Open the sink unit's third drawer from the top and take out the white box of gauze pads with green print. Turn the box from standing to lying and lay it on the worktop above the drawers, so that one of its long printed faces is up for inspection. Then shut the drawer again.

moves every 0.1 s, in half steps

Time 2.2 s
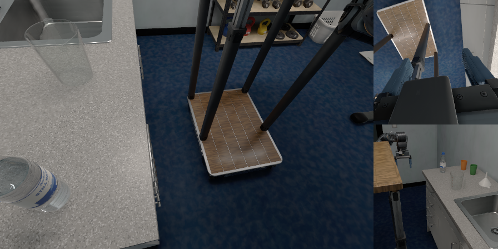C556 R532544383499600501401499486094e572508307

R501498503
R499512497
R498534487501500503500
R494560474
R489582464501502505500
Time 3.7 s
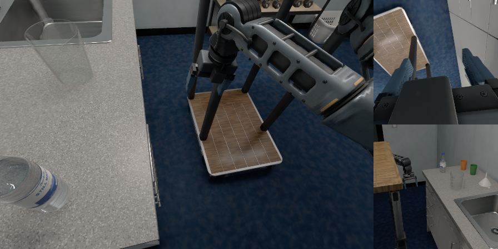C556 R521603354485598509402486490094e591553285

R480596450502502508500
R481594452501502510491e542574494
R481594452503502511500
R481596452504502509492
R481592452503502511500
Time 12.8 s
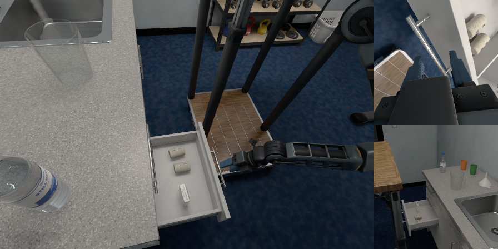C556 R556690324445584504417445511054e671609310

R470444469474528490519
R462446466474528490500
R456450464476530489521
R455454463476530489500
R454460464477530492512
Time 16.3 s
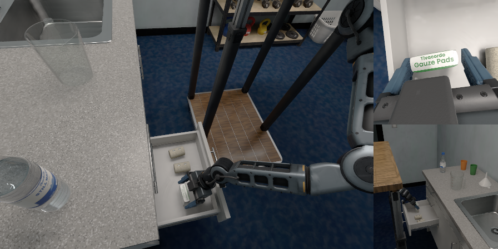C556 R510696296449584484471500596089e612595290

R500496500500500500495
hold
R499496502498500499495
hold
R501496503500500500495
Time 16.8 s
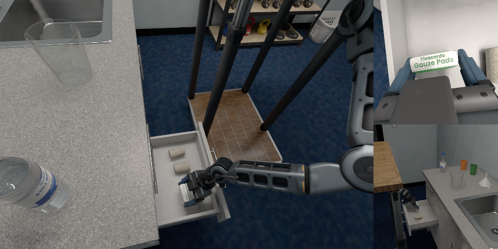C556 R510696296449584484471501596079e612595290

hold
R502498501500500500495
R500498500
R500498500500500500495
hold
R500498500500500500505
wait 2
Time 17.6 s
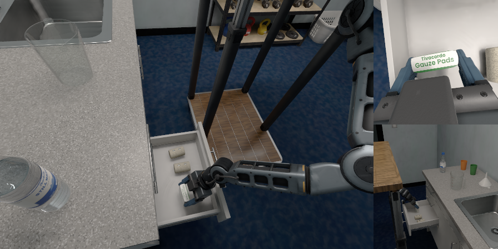C556 R510696296449584484471500596074e612595290

R501476503505494499500
R500452504513488498500
R497424510520484498500
R496406516525480496500
R493392521529476494500
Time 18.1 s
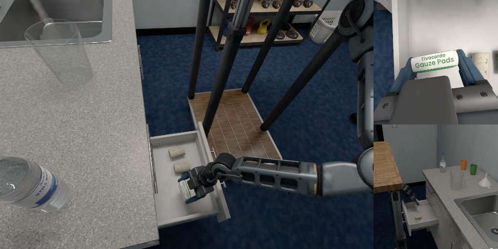C556 R510683298452587490460489591074e612585285

R491390525530476492500
R491388527532478493500e499432481
R490386529532478493500e504436484
R490388529532478493500e504444489
R490386529532476493500
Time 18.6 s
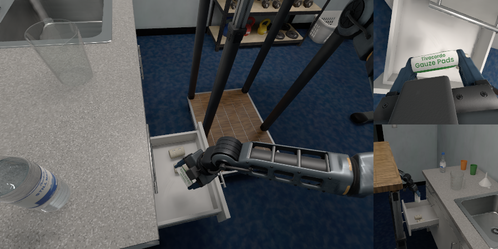C556 R508654304459591505441469575074e613567281

R494388527533476494500
R495388525533476494500
R493390524532476496500
R493392524531478495500
R493398524531478495500
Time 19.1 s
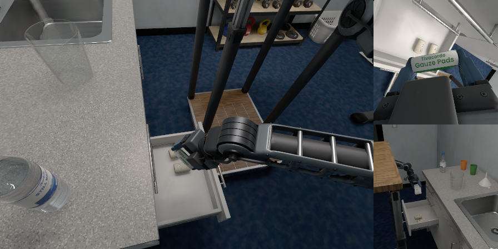C556 R507626310461589523426455549074e616556279

R491402520531476495500
R487406518532476493500
R486410517532476493500
R481418517531476495500
R479424516531474495500
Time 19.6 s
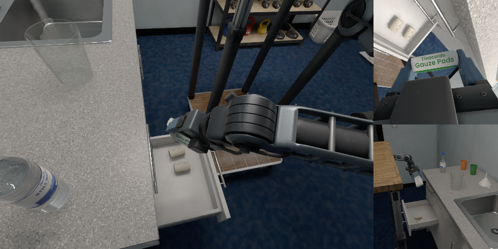C556 R504604314460584537416450521074e616550279

R473432515529474494500
R470440513529474494500
R465448512529474494500
R460456509526474494500
R455466506525474493500
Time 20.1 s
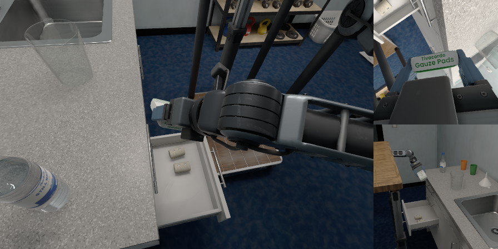C556 R495588317454574549412455484074e611549280

R449474508526472492500
R443482507527472493500
R441490506525472493500
R439498502525470493500
R435504502525470493500e457506510
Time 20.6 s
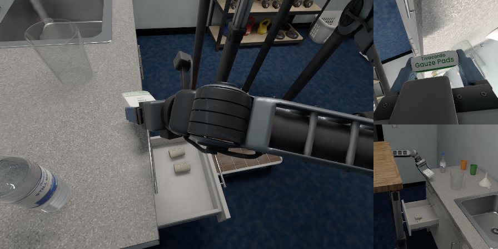C556 R480585318446565553417470453074e601550282

R431508500525470493500
R431512500522470494500
R433520501522470494500
R431524500522468494500
R438528499521470496500
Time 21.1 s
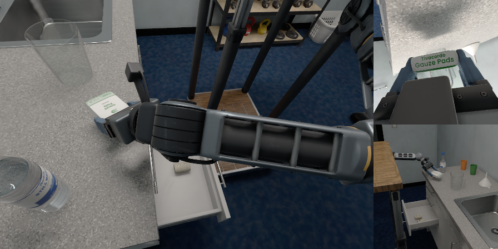C556 R462589318436558551432488427074e588553286

R450528499518476497500
R467524497515482497500
R480518498510486499500
R491508499
R498500503
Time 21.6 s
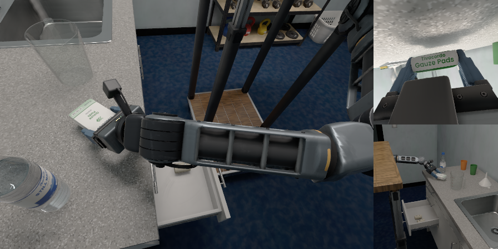C556 R453596317430554547444499417074e583558289

R501496503500500500500
hold
hold
R501500503
R502504501
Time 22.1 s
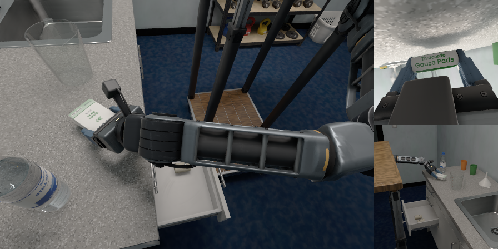C556 R453596317430554547444499417074e583558289

R502506501
R502504501
R501504503
R501506503
R501506503
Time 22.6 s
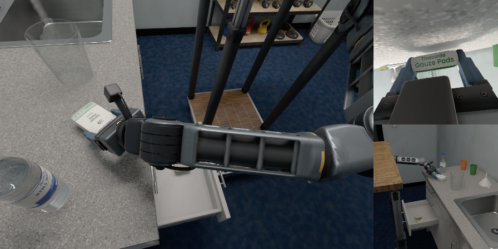C556 R453599317430554547444499417074e583560289

R502506504
R502506504
R502506501
R502506501
R501504503
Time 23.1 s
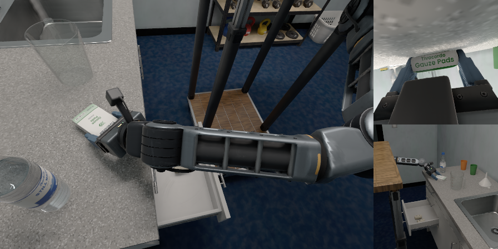C556 R453601317430553547444500417074e583561289

R501496503
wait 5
R501496503500500500520
hold
hold
hold
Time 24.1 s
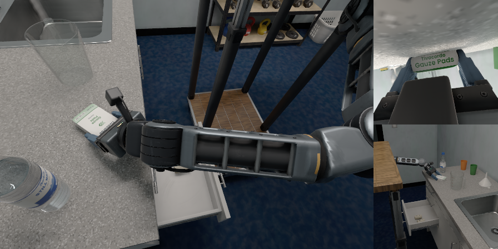C556 R453601317430554547444500417074e583561289

hold
hold
hold
hold
R503494502
R515480495
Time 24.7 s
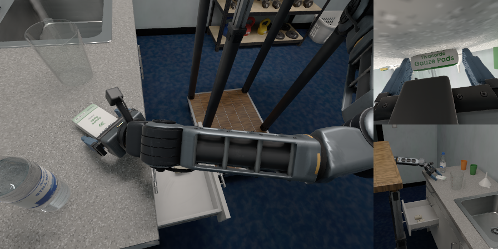C556 R453601317430553547444500417094e583561289

R531462483
R556450479496502502500
R578450480491506504500
R599466488484512504500
R609488498478516506500
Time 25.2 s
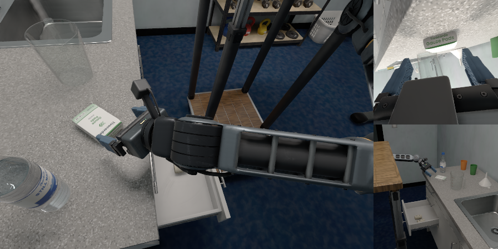C556 R469591312430555546441493420094e599554282

R614510503477518508500
R613524505476520509500
R609540507479518509500
R602552510482516508495
R595564511483514506500
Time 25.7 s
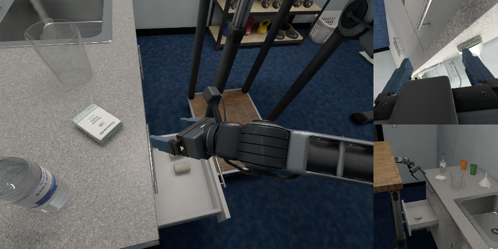C556 R498599313433559545431472433094e626557278

R586570510485514505500
R581578512488512505500e570542510
R576584511489510503500
R572586511487508502495
R571590513487508502500
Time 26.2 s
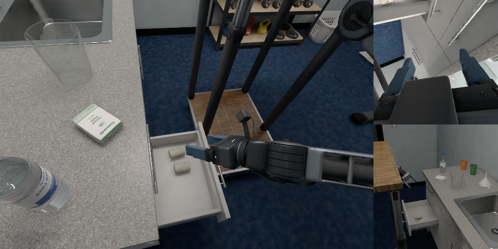C556 R519620316434561544427462444084e645568281

R568588514487506502495
R567590515487506502500
R565590514486504501495
R564590516482504499500
R565590519480502498495
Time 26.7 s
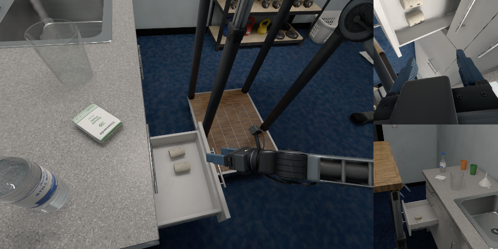C556 R536645319435565538425453452074e658577287

R566592522479502497500
R564592521479502497495
R563592520477502496500
R562592521474502497495
R557592521472502496500
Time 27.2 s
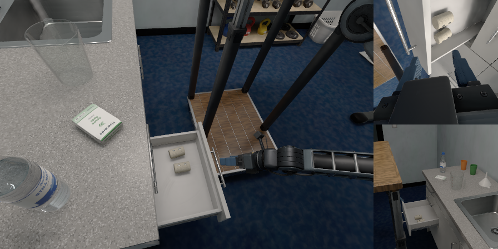C556 R552670324436573525424446464059e670589296

R550596522469504494495
R538594517468504496500
R523578513473504498495e525576574
R509560508480506498500e513566565
R501532503488504498496e503540539
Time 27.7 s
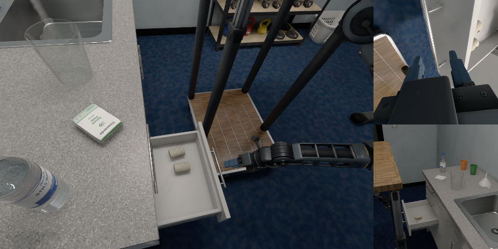C556 R561692327439579509422441480049e678610316

R499510502
hold
hold
R486516501500500500488
R471534502
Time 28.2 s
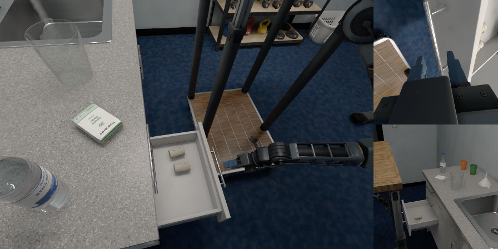C556 R560695327439579507421441482036e677613318

R460548505
R458552506
R465544505
R475530504
R487514502
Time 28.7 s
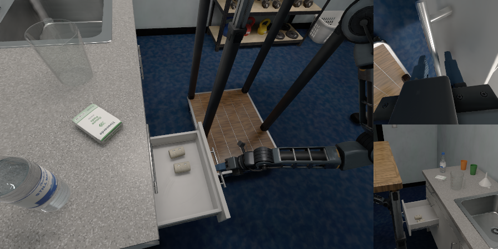C556 R550707328439579507421441482033e667621319

R495502501
hold
R499498502500500500467
hold
hold
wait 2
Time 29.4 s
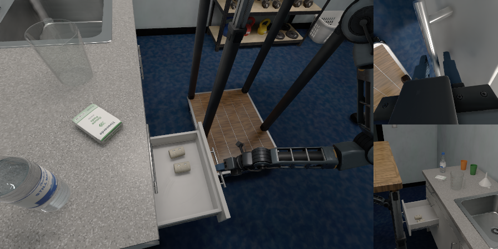C556 R550708328439579507421441482024e666622319

hold
hold
hold
hold
hold
R494496499
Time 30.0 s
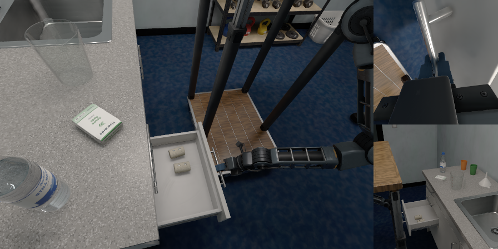C556 R550708328439579507421441482012e666622319

R483496497
R463498493
R444498489
R427498486
R413498483
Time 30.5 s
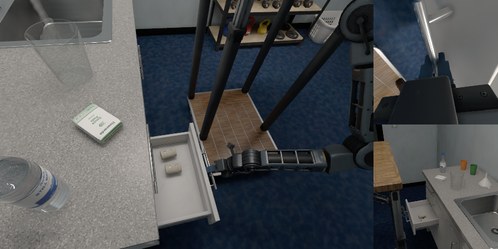C556 R537708325440579508421442482012e656624317

R401498480
R398498481
R398498481499500502500
R401498480
R401500480
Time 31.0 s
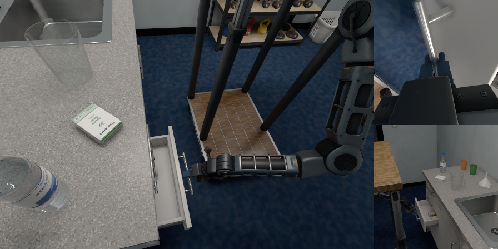C556 R513708321440579508421442482012e631626313

R401500480
R405500480
R413500483
R424498484497500501500
R436498487
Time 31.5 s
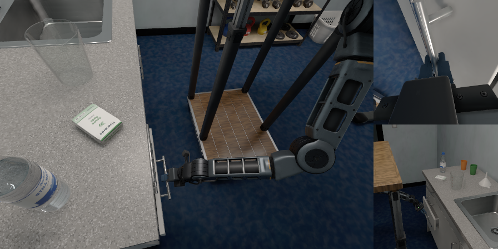C556 R487708315440579509421442482012e604622312

R446498490
R455498490
R465498494
R475498495
R485498498
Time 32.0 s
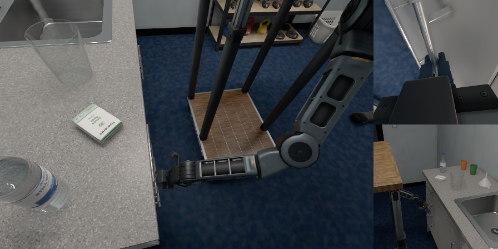C556 R477708313439579509421442482012e591618314

hold
hold
hold
R500496500500500500500
hold
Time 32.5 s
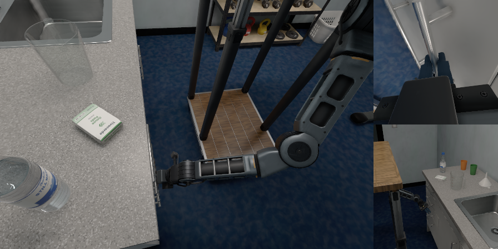C556 R477708313440579509421442482012e590618314

hold
hold
hold
R499496502500500500517
hold
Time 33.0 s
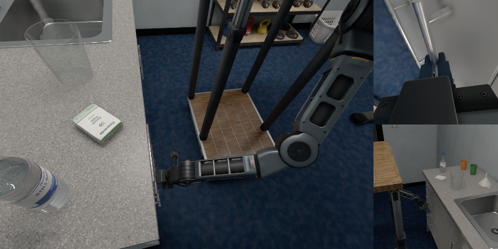C556 R477708313440580509421442482012e590618314

hold
hold
R503498499
hold
R507490500499500502500
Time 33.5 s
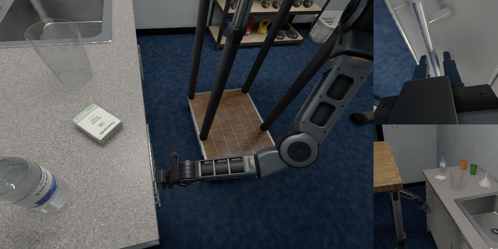C556 R477708313440579509421442482029e590618314

R516476500
R535464499499500502540
R557454501500500500540
R575454506500500500540
R587464513500500500540
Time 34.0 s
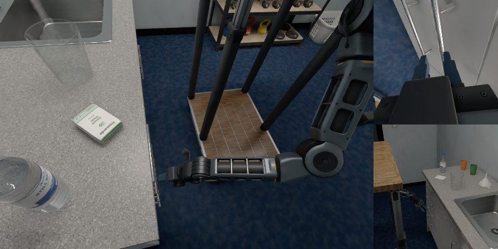C556 R488699313439579508421441482029e606619308

R593478519501502498540
R595488520501502498540
R584494518500500500540
R567498515500500500539
R546498512
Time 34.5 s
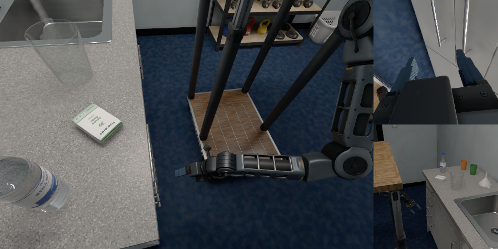C556 R511696317439579508421441482078e630622308

R521498507
hold
hold
R500498500
hold
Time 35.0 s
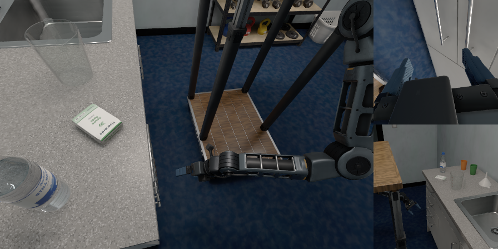C556 R513696318439579508421441482094e633622308

hold
hold
hold
hold
hold
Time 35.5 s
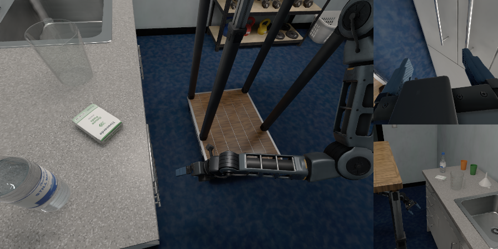C556 R513696318439579508421441482094e633622308

done
